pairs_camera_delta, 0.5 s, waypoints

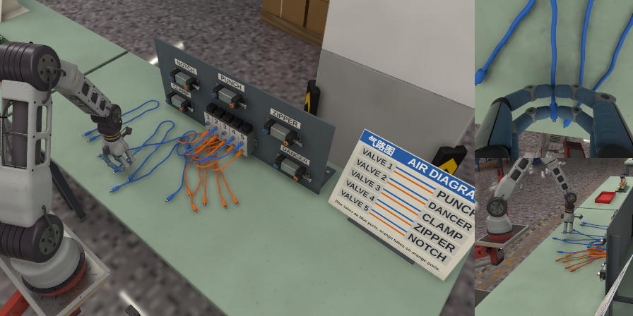R -445 34 1406, -2 73 69, 89 32 -32, 0, tips 19 -8 130, 18 8 129, -18 11 131, -18 -12 131. Base. Camera 1089, -2 -67 -74

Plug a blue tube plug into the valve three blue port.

position x=+0 y=-5 z=-6 rotation rx=-0.1 ry=+0.0 rz=+0.0 thumb thumb_x=-1 thumb_y=+15 thumb_z=-11 index index_x=+0 index_y=-21 index_z=-15 middle middle_x=+0 middle_y=-25 middle_z=-18 ring ring_x=+0 ring_y=+26 ring_z=-19
